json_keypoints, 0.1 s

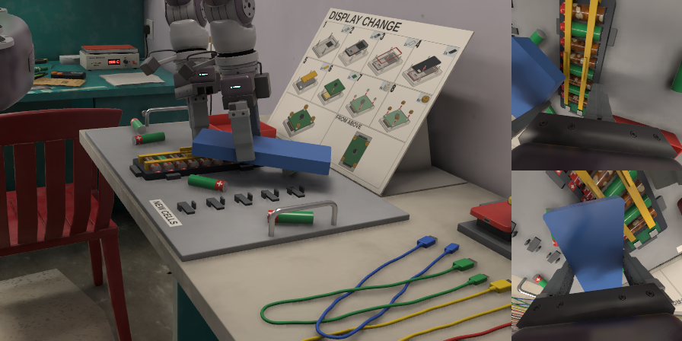R 479 -53 69, 15 -8 -99, 49 87 1, 83. L 437 81 49, 4 -29 -96, -7 95 -30, 0. Base. Camera 115 -939 363, 37 87 -33, 92 -38 4
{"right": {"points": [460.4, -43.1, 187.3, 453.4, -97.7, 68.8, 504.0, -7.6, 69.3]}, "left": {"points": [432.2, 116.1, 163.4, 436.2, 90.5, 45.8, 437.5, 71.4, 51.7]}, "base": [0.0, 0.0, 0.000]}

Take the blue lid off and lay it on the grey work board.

{"right": {"points": [510.3, -81.9, 186.6, 492.6, -127.8, 69.0, 555.9, -69.5, 68.2]}, "left": {"points": [414.3, 75.4, 180.3, 414.3, 78.6, 59.0, 416.9, 42.9, 63.4]}}
